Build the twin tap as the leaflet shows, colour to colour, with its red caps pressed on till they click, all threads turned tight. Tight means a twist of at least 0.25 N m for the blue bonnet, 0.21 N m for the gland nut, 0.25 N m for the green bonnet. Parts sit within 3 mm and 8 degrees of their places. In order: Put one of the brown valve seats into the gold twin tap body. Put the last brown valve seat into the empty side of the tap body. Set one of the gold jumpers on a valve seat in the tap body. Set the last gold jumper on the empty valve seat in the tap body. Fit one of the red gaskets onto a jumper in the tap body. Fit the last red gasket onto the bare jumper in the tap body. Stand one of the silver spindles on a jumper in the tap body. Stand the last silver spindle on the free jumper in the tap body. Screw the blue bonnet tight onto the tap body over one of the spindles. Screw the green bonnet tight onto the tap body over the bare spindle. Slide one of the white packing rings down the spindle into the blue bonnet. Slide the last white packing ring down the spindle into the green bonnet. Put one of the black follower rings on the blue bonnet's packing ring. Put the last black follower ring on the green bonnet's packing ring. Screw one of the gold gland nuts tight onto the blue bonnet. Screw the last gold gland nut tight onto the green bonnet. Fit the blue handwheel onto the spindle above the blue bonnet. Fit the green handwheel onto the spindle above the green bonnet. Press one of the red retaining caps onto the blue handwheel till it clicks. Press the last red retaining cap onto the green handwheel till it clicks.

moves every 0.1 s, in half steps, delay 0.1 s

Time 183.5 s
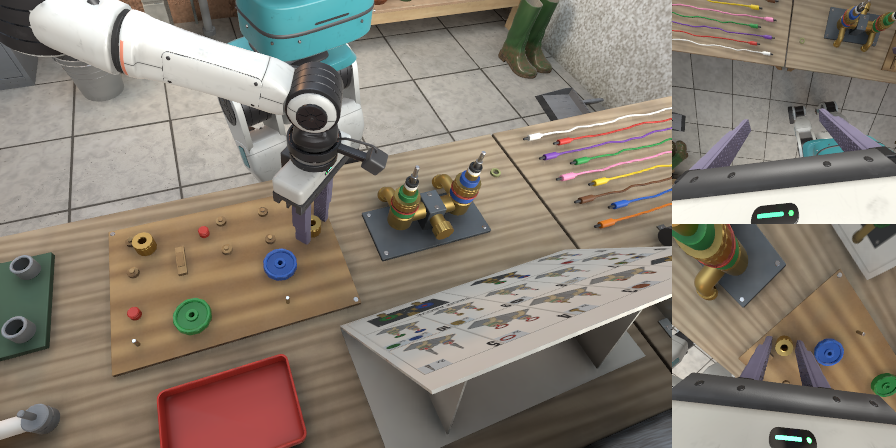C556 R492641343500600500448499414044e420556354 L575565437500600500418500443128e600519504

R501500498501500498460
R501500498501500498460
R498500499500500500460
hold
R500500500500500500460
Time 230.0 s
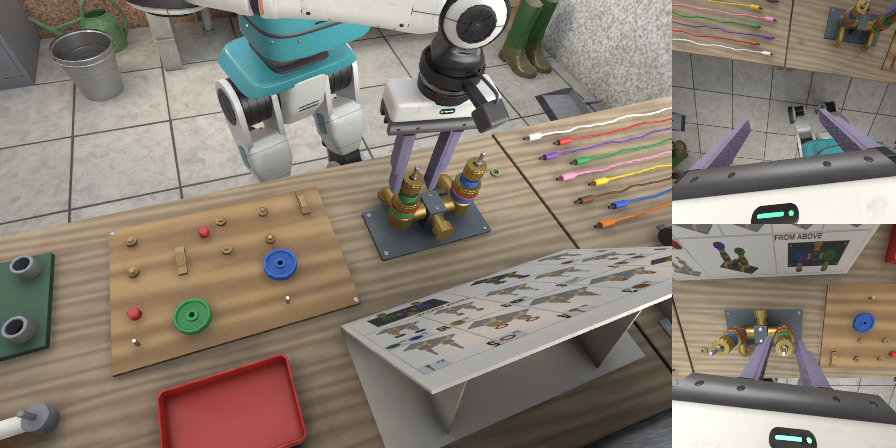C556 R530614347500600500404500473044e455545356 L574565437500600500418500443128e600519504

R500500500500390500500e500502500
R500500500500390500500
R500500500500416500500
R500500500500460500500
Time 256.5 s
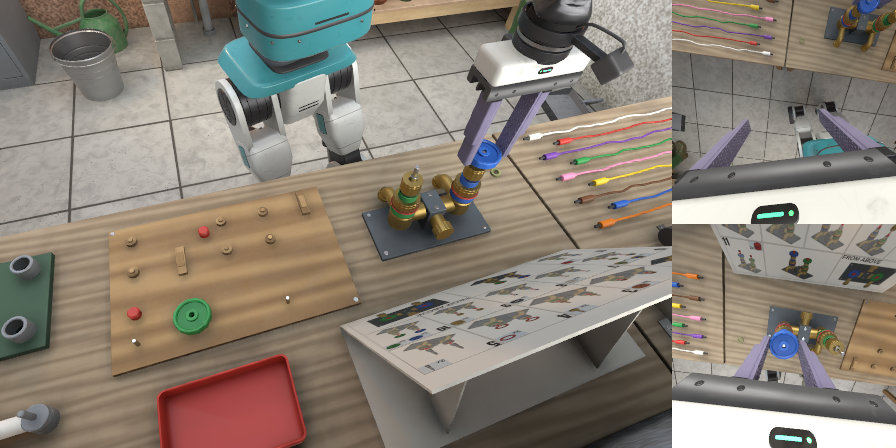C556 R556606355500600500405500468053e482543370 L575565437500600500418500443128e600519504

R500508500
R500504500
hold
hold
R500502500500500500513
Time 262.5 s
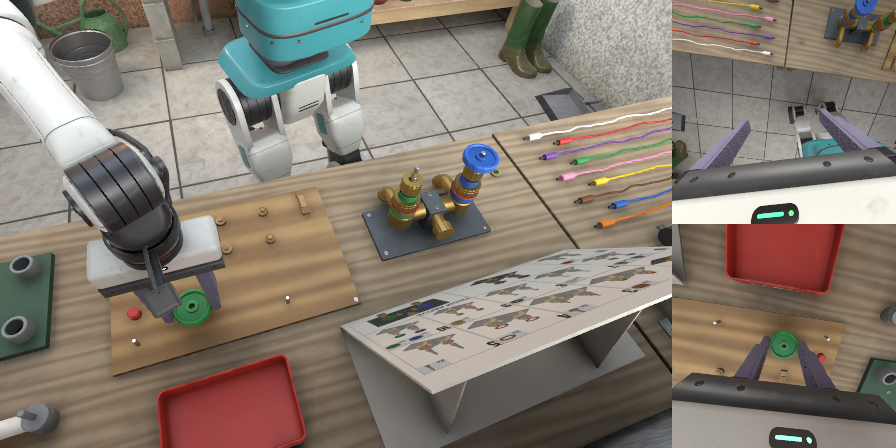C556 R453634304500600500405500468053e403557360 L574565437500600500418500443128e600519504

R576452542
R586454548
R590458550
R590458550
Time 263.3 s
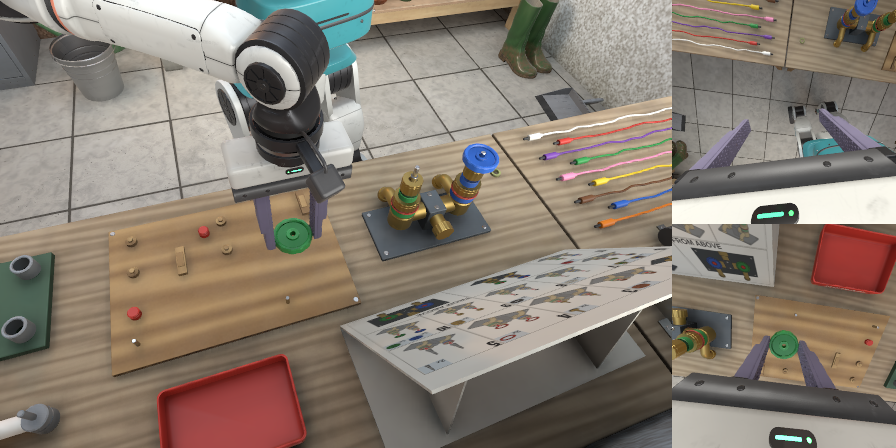C556 R489614324499600500405499468053e419548355 L574565437500600500418500443128e600519504

R590458550
R590458550
R590458550
R590458550
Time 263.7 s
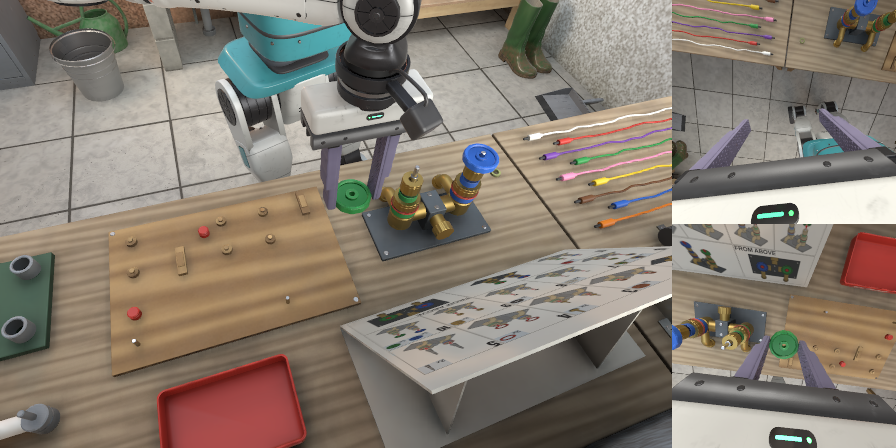C556 R509605335499600500405499468053e434543354 L574565437500600500418500443128e600519504

R586460548e578470516
R574468541
R559480530
R536496519
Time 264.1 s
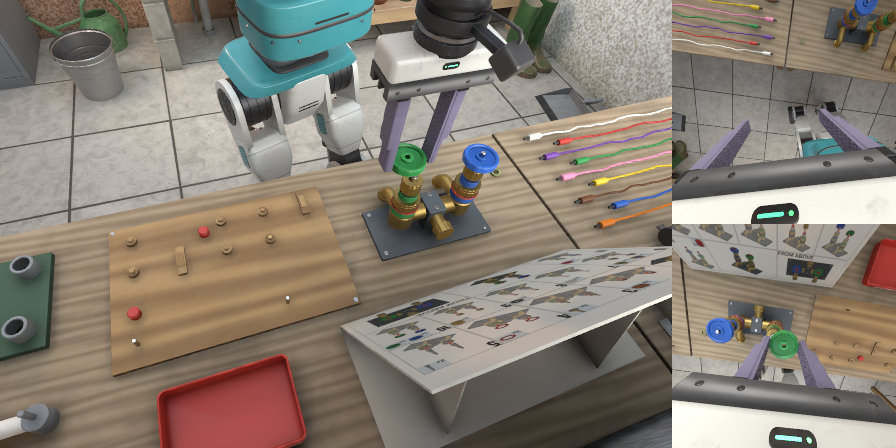C556 R526598345499600500405499468053e451537357 L575565437500600500418500443128e600519504

R518508509
R507508503
R502504501
hold
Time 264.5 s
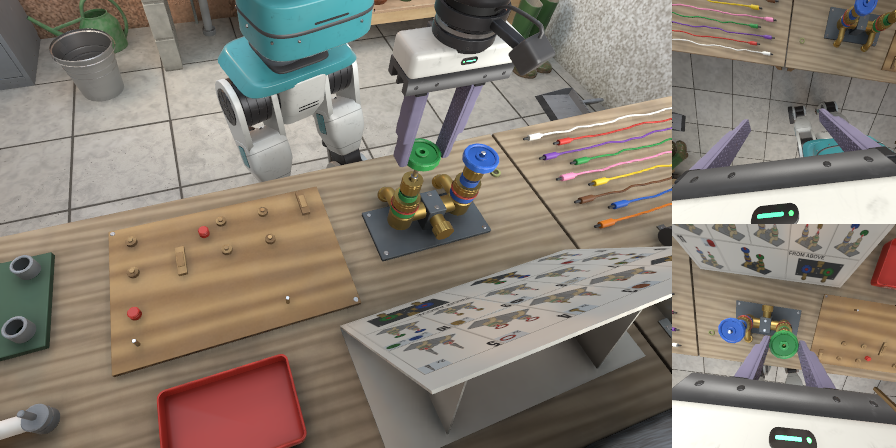C556 R530598346500600500405500468053e456537358 L574565437500600500418500443128e600519504

hold
R500510500
R500520500
R498522499
R498518499
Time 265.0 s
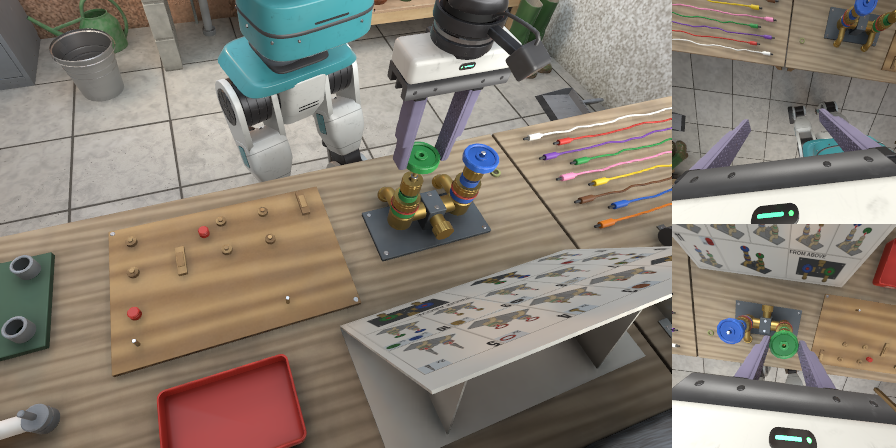C556 R530601347500600500405500468053e456538358 L575565437500600500418500443128e600519504

R500518500
R500518500
R500518500
R500518500
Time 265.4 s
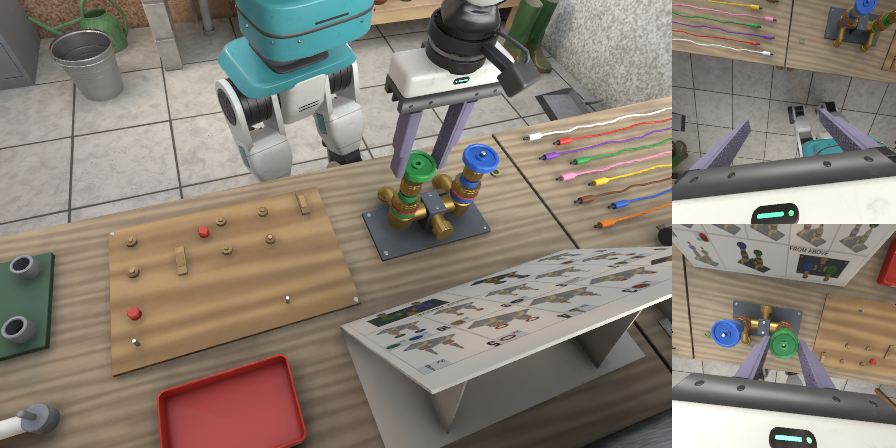C556 R530605346500600500405500468053e455540357 L575565437500600500418500443128e600519504

R500514500
R500508500
R500504500
hold
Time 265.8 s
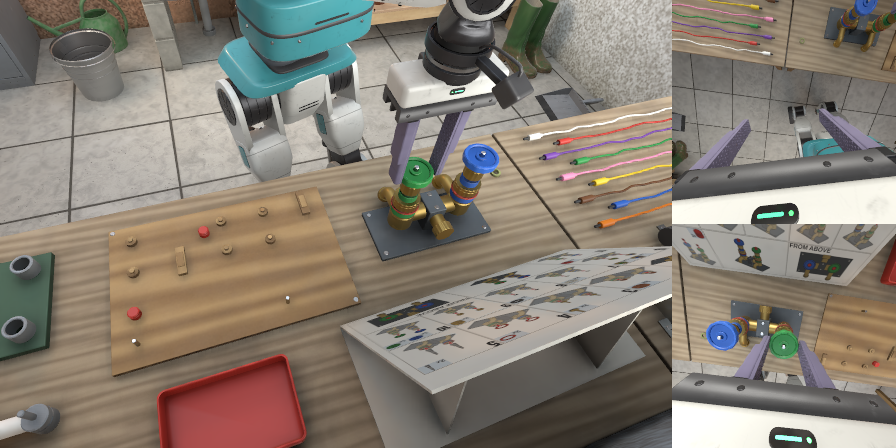C556 R530608346500600500405500468053e455542357 L575565437500600500418500443128e600519504

hold
R500500500500500500510
hold
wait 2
R500490500
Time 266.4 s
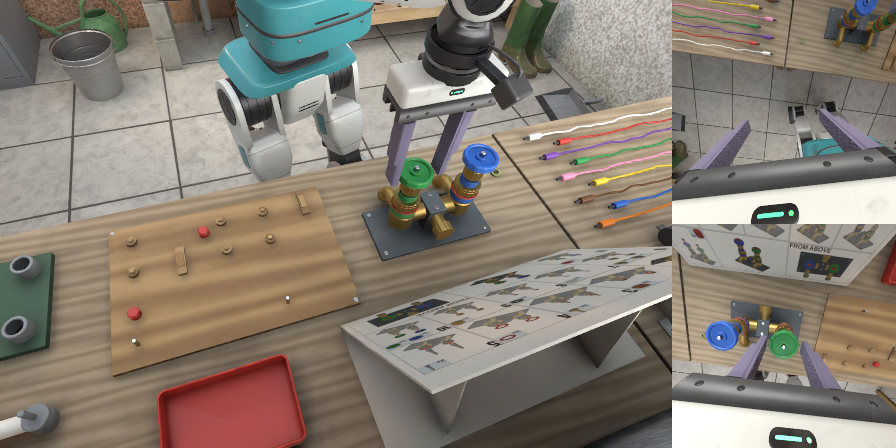C556 R530608346500600500405500468063e455542357 L575565437500600500418500443128e600519504

R500472500
R496460498
R489462495
R473474487
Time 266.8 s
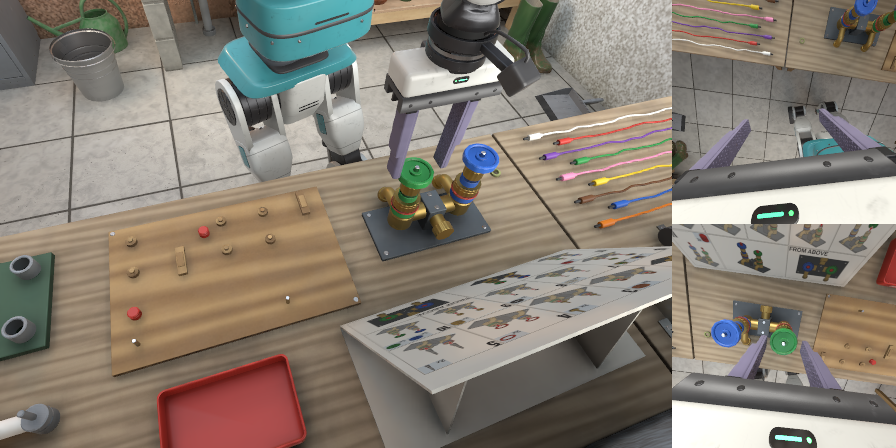C556 R529603346500600500405500468063e455540357 L575565437500600500418500443128e600519504

R453488479
R432504470
R416520463e421510487
R406530460e415512491
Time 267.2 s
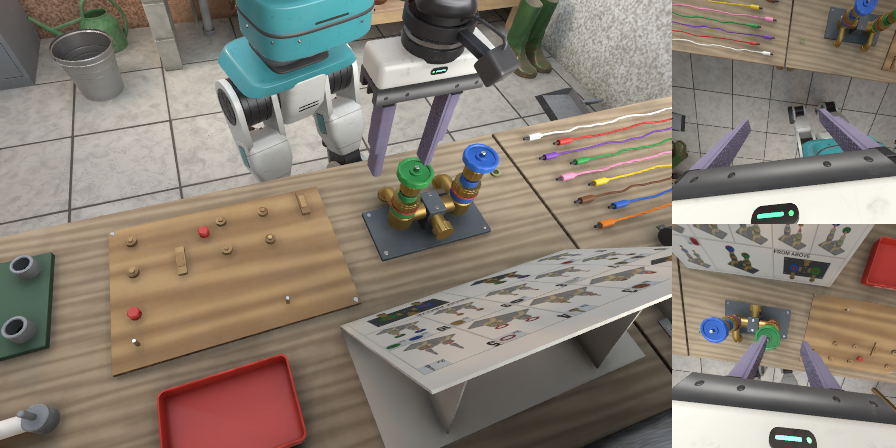C556 R520600342500600500405500468063e446539356 L575565437500600500418500443128e600519504

R404532459
R406534460
R406534460
R406534460
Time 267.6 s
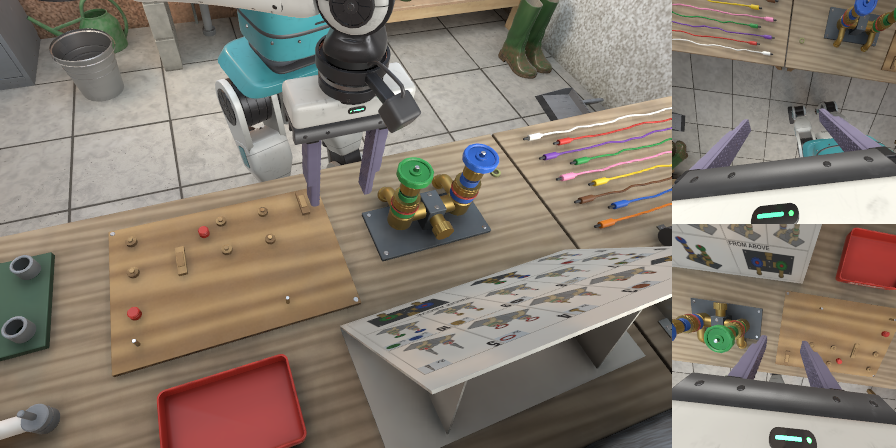C556 R499606333500600500405500468063e427543355 L575565437500600500418500443128e600519504

R406534460
R406536460
R406536460e439518518
R407534458
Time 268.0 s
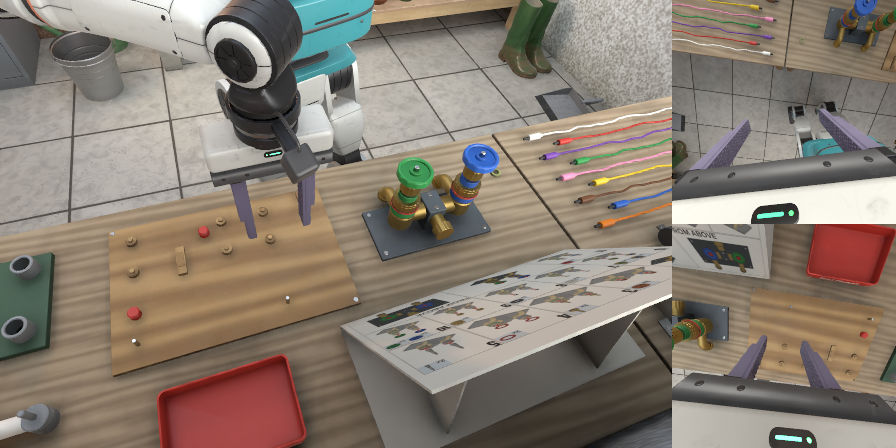C556 R479614325500600500405500468063e411549357 L575565437500600500418500443128e600519504

R407532458
R406536460
R407534458
R406534460
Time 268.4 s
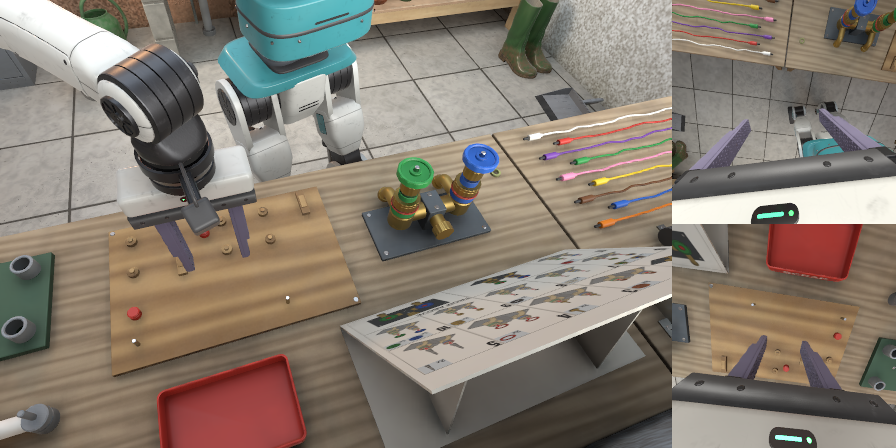C556 R458622316500600500405500468063e399554362 L575565437500600500418500443128e600519504

R406534460
R412534462
R422532464
R441530474
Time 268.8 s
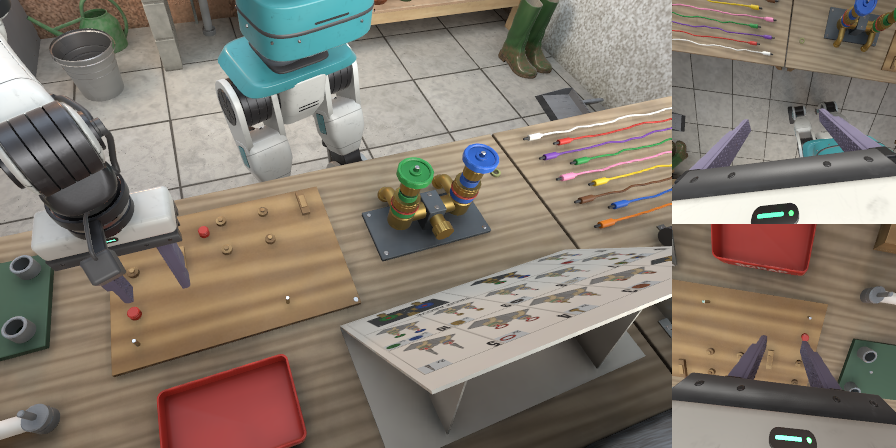C556 R438629307500600500405501468063e392557366 L574565437500600500418500443128e600519504

R466528484
R484522491
hold
hold
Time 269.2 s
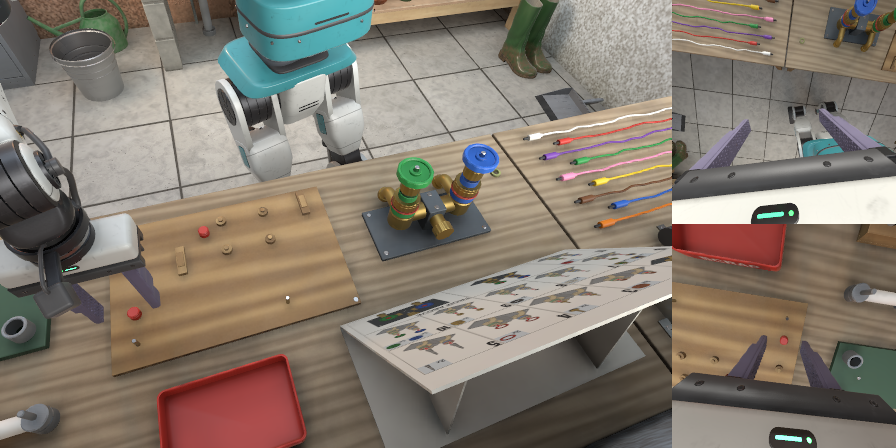C556 R429635303500600500405500468063e391559367 L574565437500600500418500443128e600519504

hold
R502512501e502494501
R501526503
R502524501
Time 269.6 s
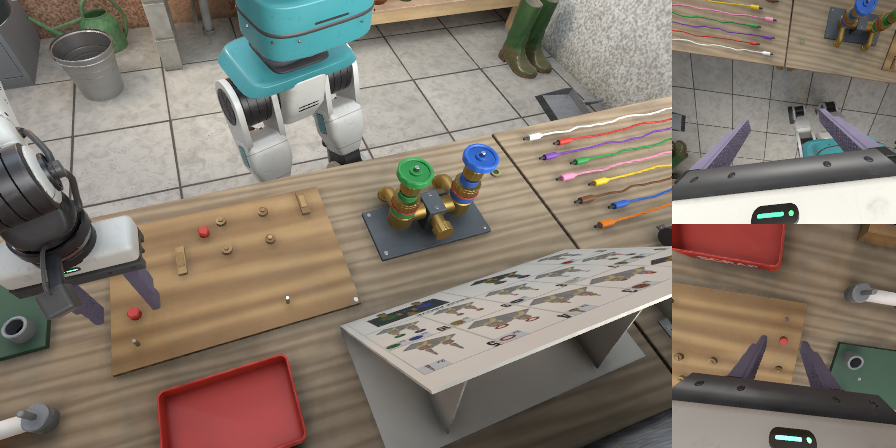C556 R429636303500600500405500468063e391559367 L575565437500600500418500443128e600519504

R500518500
R500510500
hold
hold
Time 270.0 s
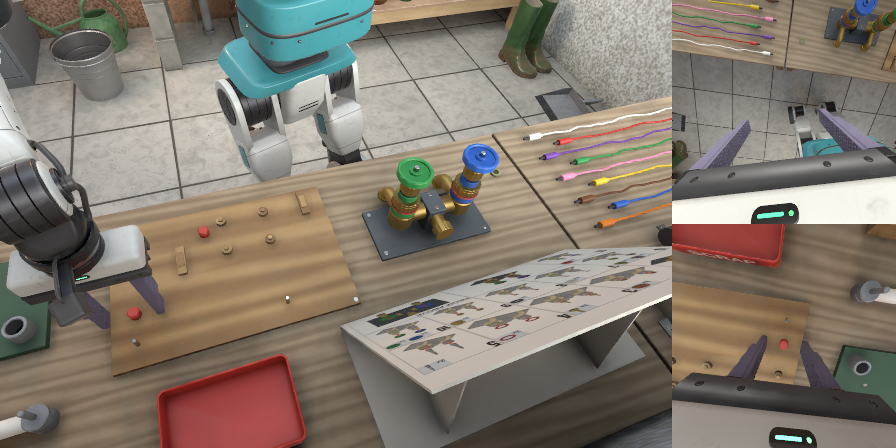C556 R429640303500600500405500468063e391559366 L575565437500600500418500443128e600519504

hold
R500500500500500500460
R500500500500500500460
R500500500500500500460
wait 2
R500500500500500500460
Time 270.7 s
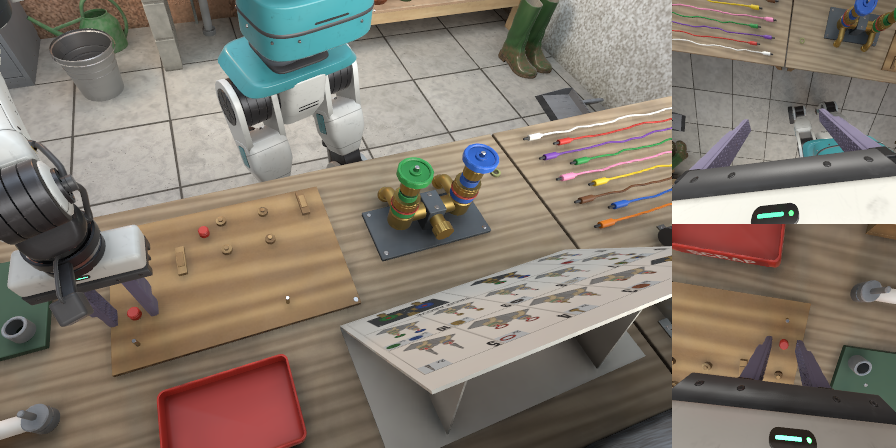C556 R429641303500600500405500468033e391559366 L575565437500600500418500443128e600519504

R500500500500500500477
hold
R504492502
R509476504
R526464511
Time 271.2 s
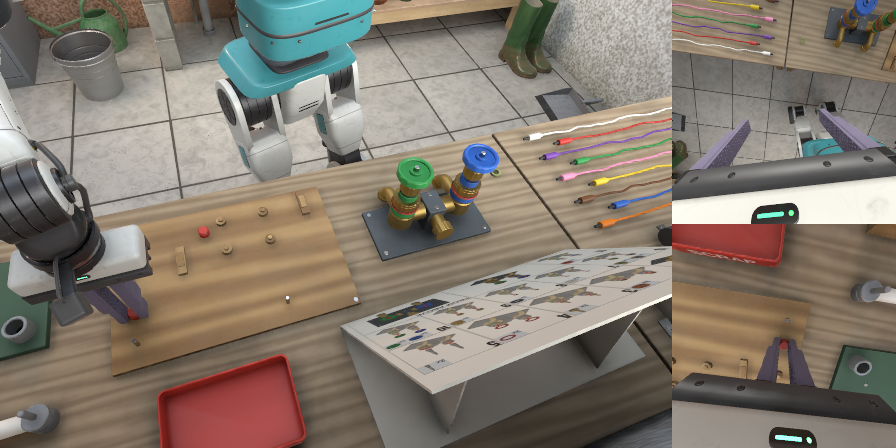C556 R430640303500600500405500468016e391559366 L574565437500600500418500443128e600519504

R548458520
R569458528
R583460534
R588464538
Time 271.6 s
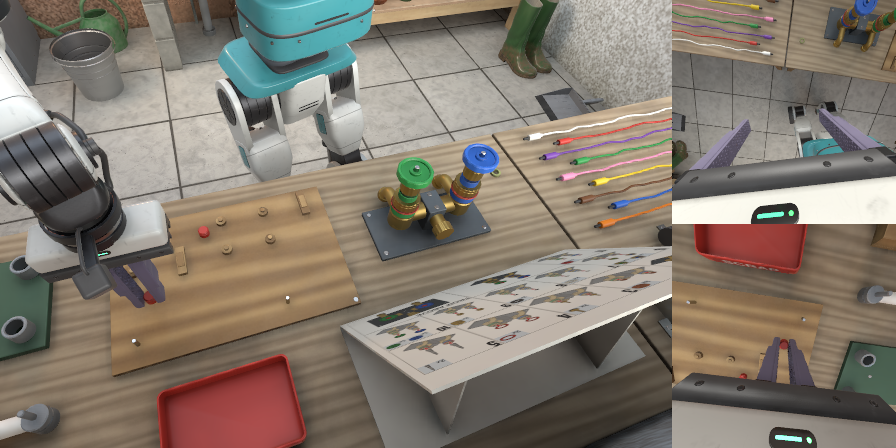C556 R439631307500600500405500468016e392557366 L574565437500600500418500443128e600519504

R593464538
R593464538e541476480
R593466538
R590466539
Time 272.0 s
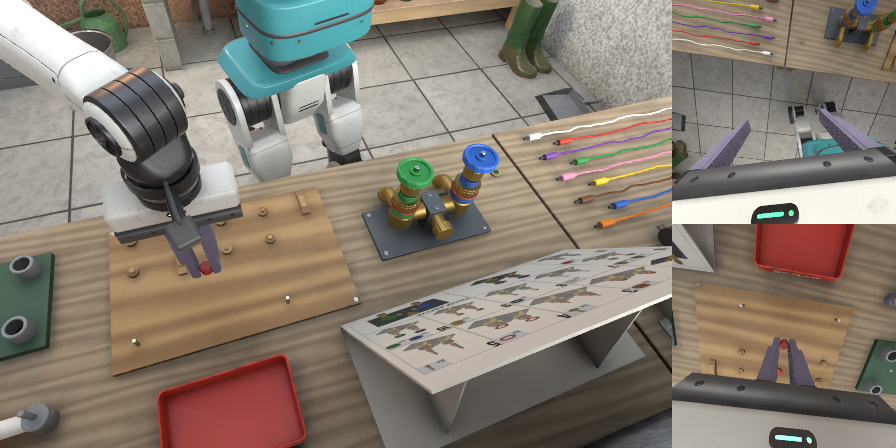C556 R459624315500600500405500468016e400554361 L574565437500600500418500443128e600519504

R592466540
R593466538
R593464538
R591464537e568472487
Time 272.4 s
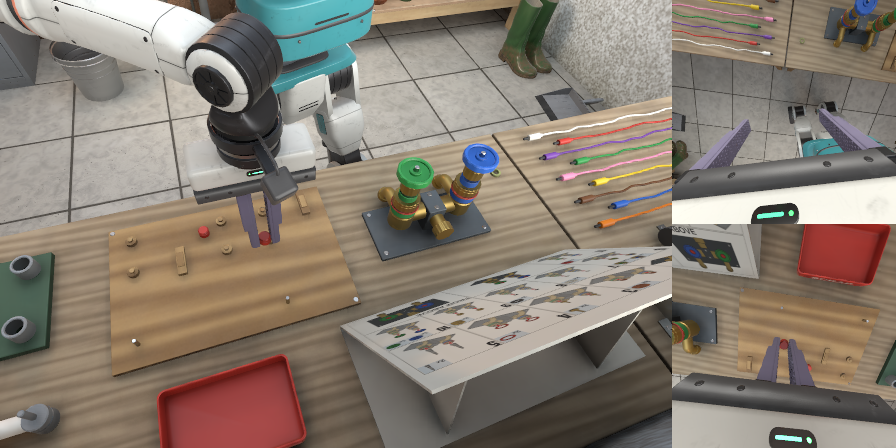C556 R479616324500600500405499468016e412549357 L574565437500600500418500443128e600519504

R591466537
R593466538
R593466538
R591466537
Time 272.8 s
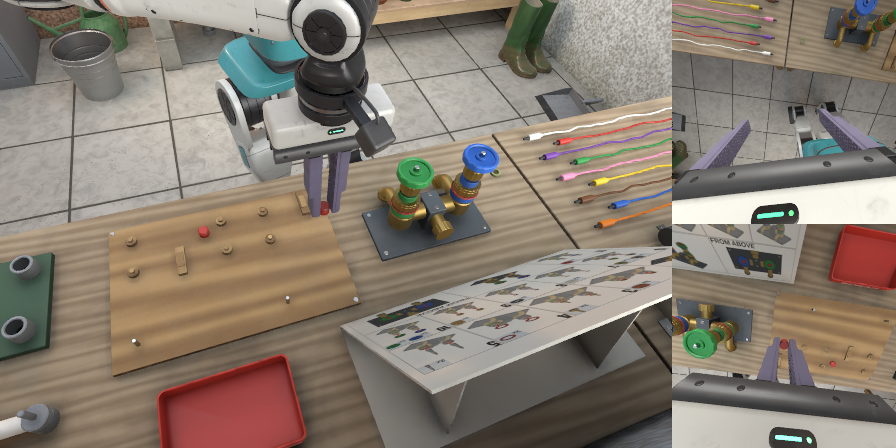C556 R499608332500600500405500468016e428544354 L574565437500600500418500443128e600519504

R593466538
R592466540e583474514
R593466538
R593468538
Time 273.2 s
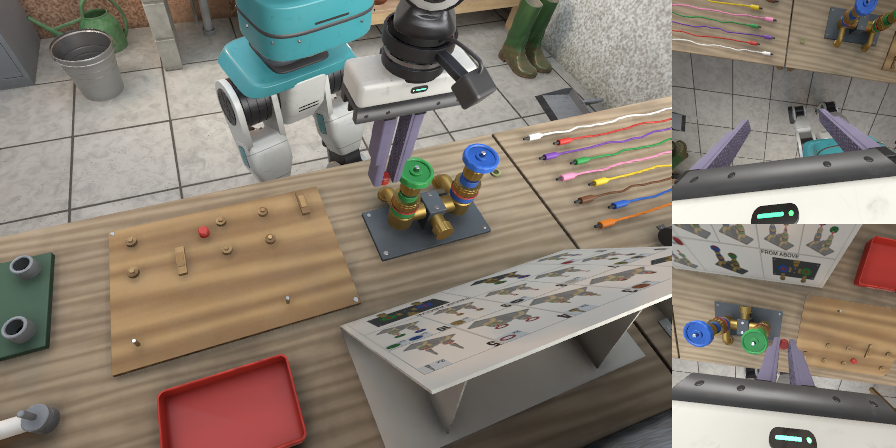C556 R519601340499600500405500468016e446539356 L575565437500600500418500443128e600519504

R593472538
R593476538
R593482538
R583492534
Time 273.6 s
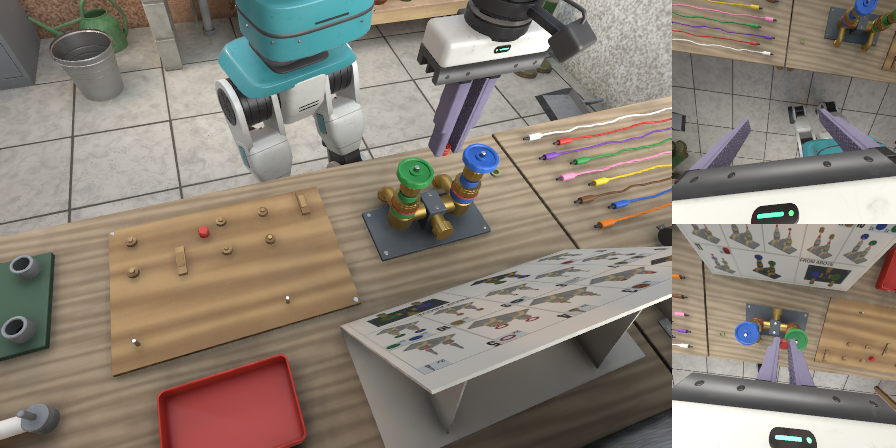C556 R540594348499600500405500468016e467536363 L574565437500600500418500443128e600519504

R567506527
R546516519
R526522511
R510520502
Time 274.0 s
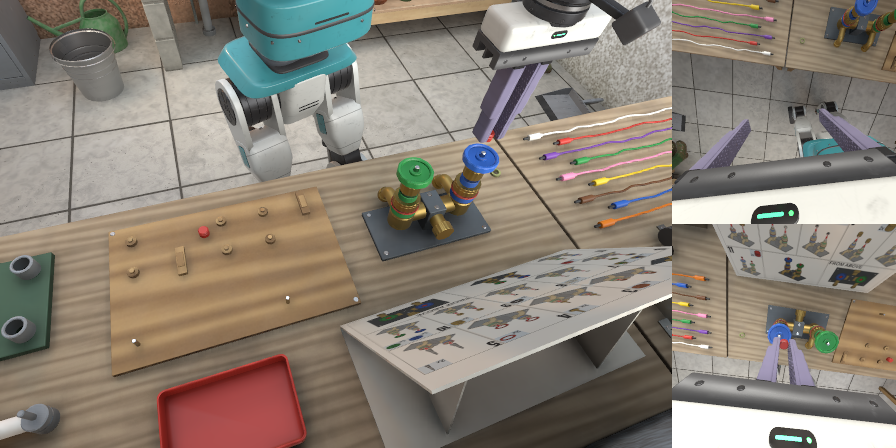C556 R554595355499600500405500468016e482538371 L575565437500600500418500443128e600519504

R503510499
hold
hold
R499510502
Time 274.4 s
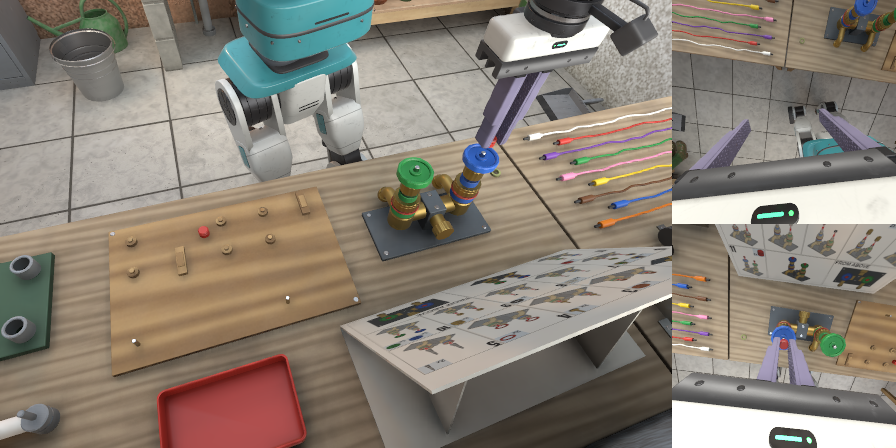C556 R556598355500600500405500468016e483540371 L575565437500600500418500443128e600519504

R499520502
R500522500
R500518500
R500516500
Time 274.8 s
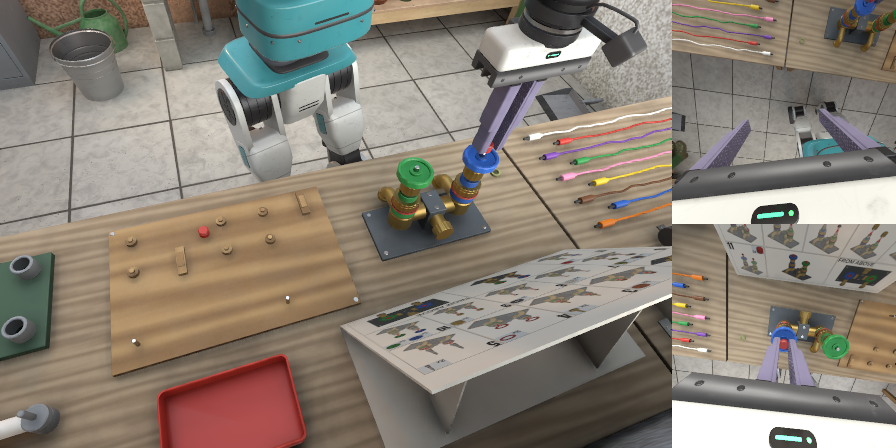C556 R556601355500600500405500468016e483541371 L575565437500600500418500443128e600519504

R501514498
R501516498
R500516500
R500520500
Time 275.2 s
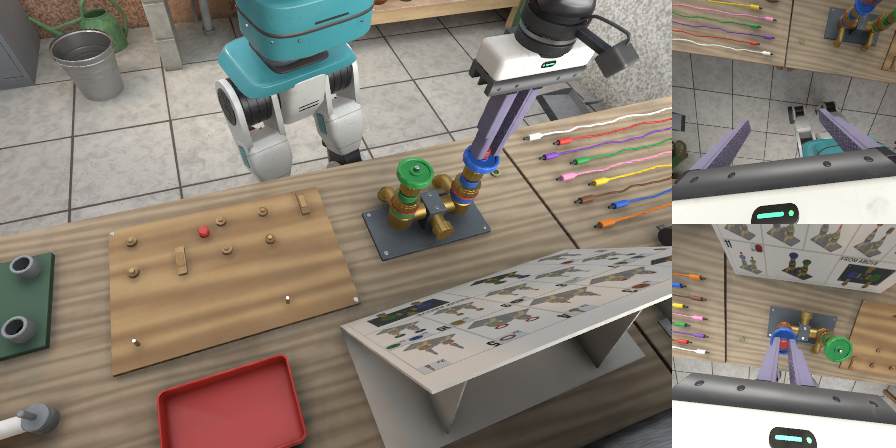C556 R556604355500600500405500468016e483542370 L574565437500600500418500443128e600519504

R500526500
R500528500
R498530499
R498530499
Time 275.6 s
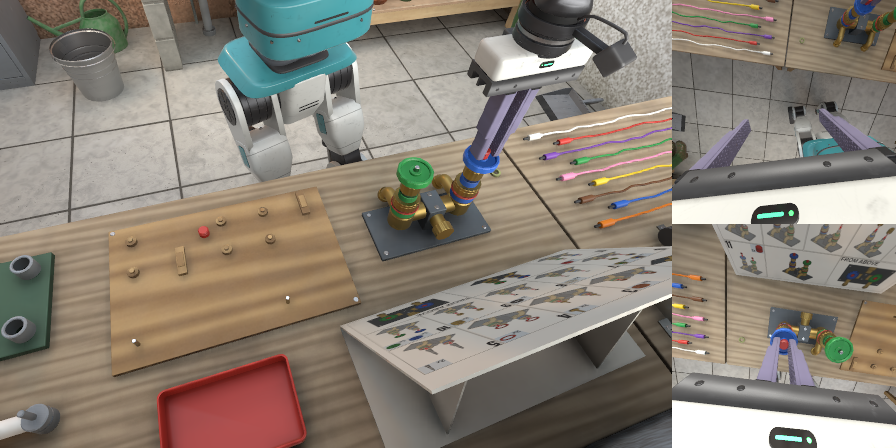C556 R556604355501600499405501468016e482543370 L574565437500600500418500443128e600519504

hold
hold
hold
R500518500
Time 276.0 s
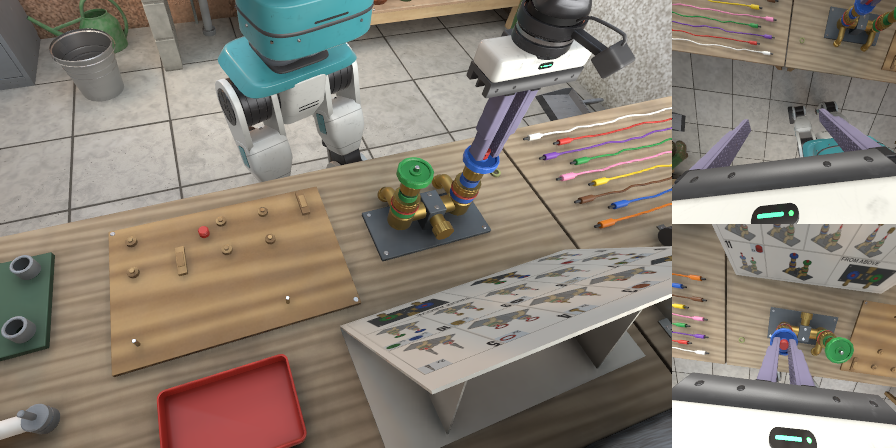C556 R556604355501600499405501468016e482543369 L574565437500600500418500443128e600519504

R500510500
R500504500
R499496502
hold
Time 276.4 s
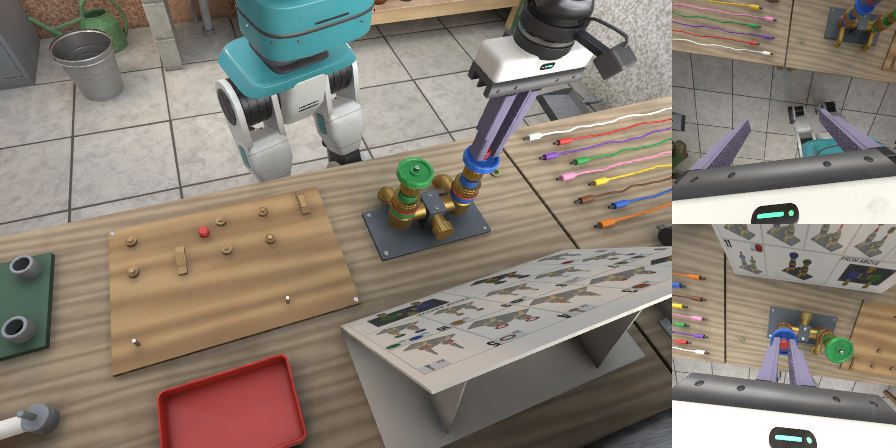C556 R556604355500600500405500468016e482543370 L575565437500600500418500443128e600519504

R500496500
hold
R500498500
R500498500500500500513
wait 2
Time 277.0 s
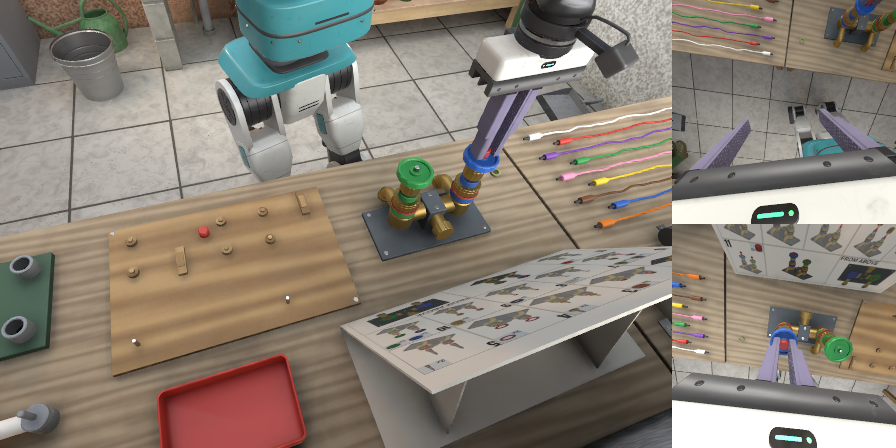C556 R556604355500600500405500468016e483543370 L575565437500600500418500443128e600519504

hold
hold
hold
R500498500
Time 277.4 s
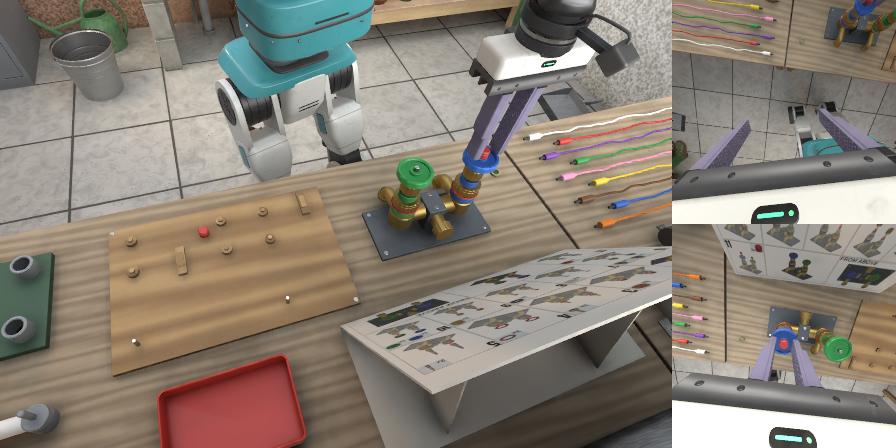C556 R556603355500600500405500468029e483542370 L574565437500600500418500443128e600519504

R496486500500502500500
R490472498500504500500
R474466496500504500500
R455470495500506500500
